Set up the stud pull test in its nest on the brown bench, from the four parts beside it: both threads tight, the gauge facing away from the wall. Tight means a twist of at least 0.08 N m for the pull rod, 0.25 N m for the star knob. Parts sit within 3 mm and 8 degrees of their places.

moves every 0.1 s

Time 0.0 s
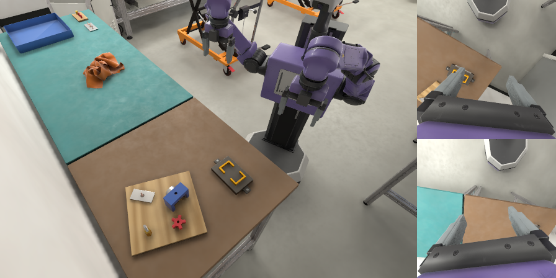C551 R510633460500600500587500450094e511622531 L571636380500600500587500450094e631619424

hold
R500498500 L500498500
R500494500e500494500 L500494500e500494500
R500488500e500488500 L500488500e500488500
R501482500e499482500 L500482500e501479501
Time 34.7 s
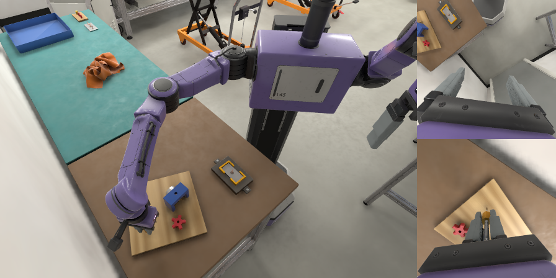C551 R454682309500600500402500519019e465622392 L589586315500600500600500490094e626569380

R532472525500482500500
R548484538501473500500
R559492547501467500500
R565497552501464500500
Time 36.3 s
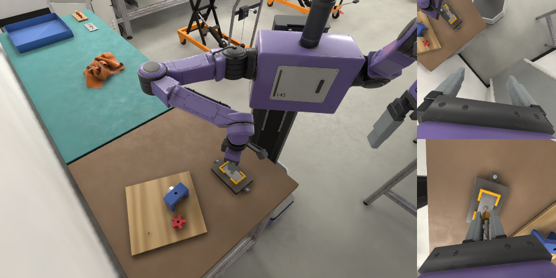C551 R523682363500600500463500407019e455622411 L589586315500600500600500490094e626569380

R501506501
hold
hold
R500500500
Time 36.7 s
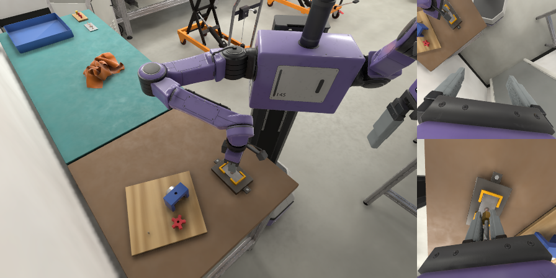C551 R523684363500600500463500407019e455623411 L589586315500600500600500490094e626569380

hold
hold
R500501500
R501503500
R501505500
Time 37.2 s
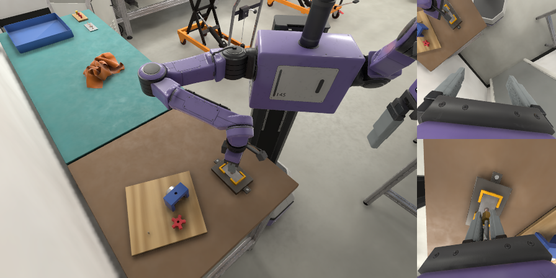C551 R523685363500600500463500407019e455623411 L589586315500600500600500490094e626569380

R501506500
R500506500
R500506500
R500506500
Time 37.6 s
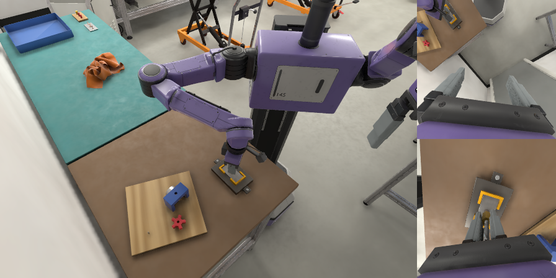C551 R523687363500600500463500407019e455624411 L589586315500600500600500490094e626569380

R500506500
R500506500
R500506500
R500505500
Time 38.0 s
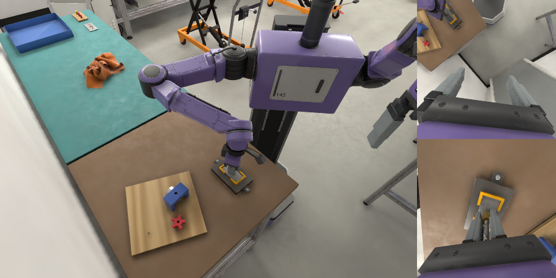C551 R523689363500600500463500407019e455624411 L589586315500600500600500490094e626569380

hold
hold
R500500500500524500500
R500501500500548500500
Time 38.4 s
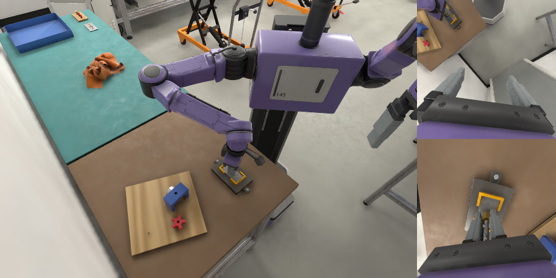C551 R523690363500600500451500413019e455624411 L589586315500600500600500490094e626569380

R500501500500567500500e501497499
R500501500500570500500
R500501500500570500500
R500501500500570500500e500498499
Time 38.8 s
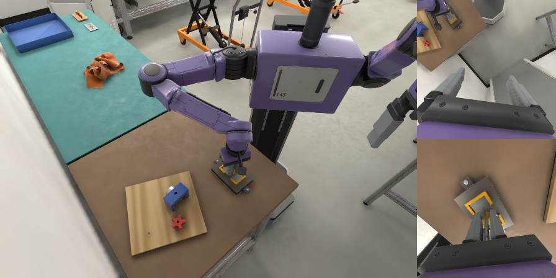C551 R523690363500600500402500479019e455623411 L589586315500600500600500490094e626569380

R500501500500571500500
R500501500500571500500
R500501500500571500500
R500501500500570500500e500497499
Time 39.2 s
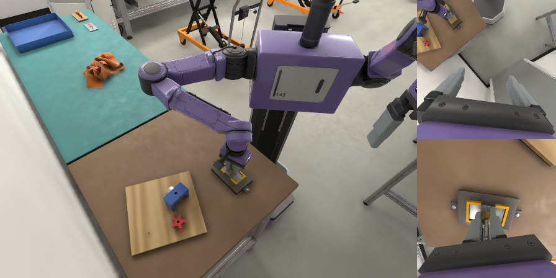C551 R523690363500600500421500561019e455621410 L589586315500600500600500490094e626569380

R500501500500571500500
R500501500500571500500
R500501500500571500500e501497499
R500501500500570500500
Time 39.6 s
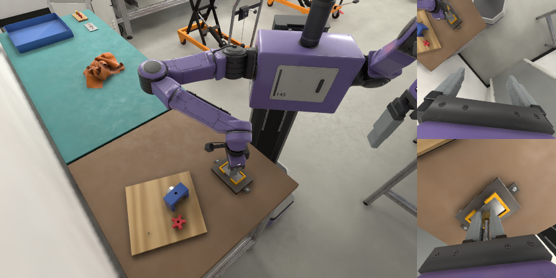C551 R523690363500600500495500600019e455620410 L589586315500600500600500490094e626569380

R500501500500570500500
R501501500500571500500e501495498
R501501500500571500500
R501501500500571500500
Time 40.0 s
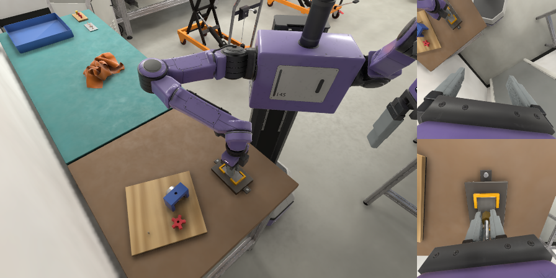C551 R523690363500600500573500569019e455618410 L589586315500600500600500490094e626569380

R500501500500570500500e501497499
R500501500500570500500
R500501500500571500500
R500501500500571500500e502496498
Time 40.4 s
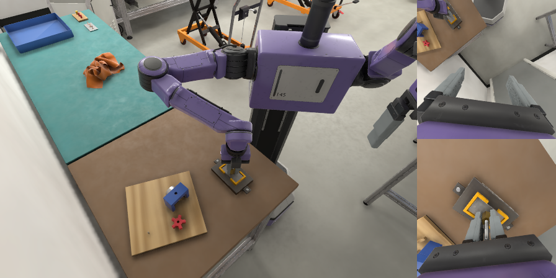C551 R523690364500600500599500490019e456617410 L589586315500600500600500490094e626569380

R500501500500571500500
R500501500500570500500
R500501500500570500500e502495498
R500501500500567500500
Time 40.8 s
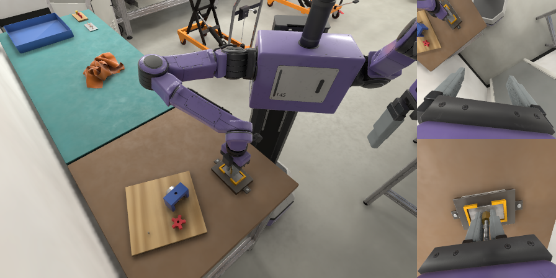C551 R523690363500600500557500418019e456614409 L589586315500600500600500490094e626569380

R500501500500547500500
R500501500500524500500
hold
hold
